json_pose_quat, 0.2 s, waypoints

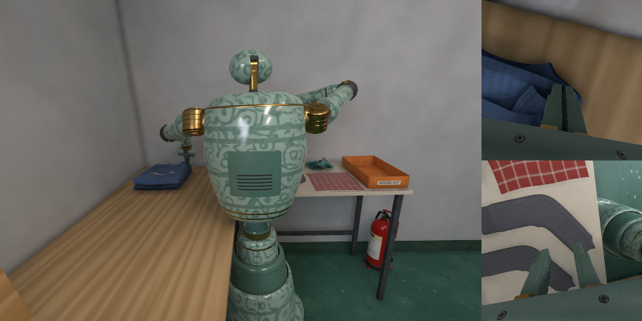R 408 -207 1057, -11 -8 -99, -99 -4 11, 30. L 625 482 863, 31 16 -94, 8 -99 -14, 3. Base. Camera -867 -11 1357, 95 7 -31, 6 -100 -4
{"right": {"position": [0.408, -0.207, 1.057], "rotation": [0.066, 0.720, -0.691, -0.013], "gripper": 0.030}, "left": {"position": [0.625, 0.482, 0.863], "rotation": [0.076, -0.983, -0.028, -0.162], "gripper": 0.003}, "base": [0.000, 0.000, 0.000]}

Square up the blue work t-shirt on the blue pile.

{"left": {"position": [0.624, 0.480, 0.863], "rotation": [0.076, -0.983, -0.029, -0.162], "gripper": 0.012}}
